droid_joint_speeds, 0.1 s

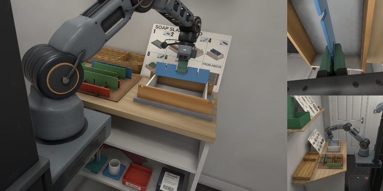R joints 26 46 66 -7 78 -115, 537 -260 132, -21 -4 -98, 98 2 -21, 3. Torso joints 505. Base. Camera -315 -343 415, 86 24 -46, 32 -94 11

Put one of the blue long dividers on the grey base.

[0.00, 0.03, 0.02, 0.00, -0.05, 0.01, 1.00, 0.000, 0.000, 0.000, 0.00]
